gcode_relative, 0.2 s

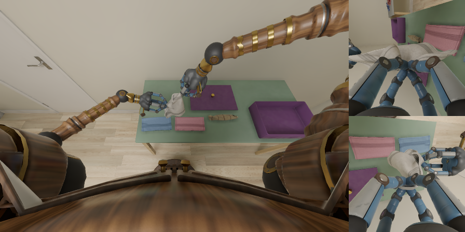R 557 -65 1225, 7 34 -94, 70 65 29, 4, tips 0 -13 176, 10 -3 174, -3 10 174, -14 1 176. L 559 66 1089, 1 -93 -36, -71 25 -66, 6, tips 0 14 175, 10 4 174, -2 -12 173, -13 -2 174. Base. Head 0 62. Camera 101 1 1786, 46 0 -89, 0 -100 0

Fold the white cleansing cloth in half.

T1 G91 G1 X-0.4 Y-2.3 Z6.9 A-0.3 B2.4 C0.7 S0.0
T2 G91 G1 X0.0 Y-5.7 Z-4.3 A-2.0 B0.2 C-0.1 S0.0
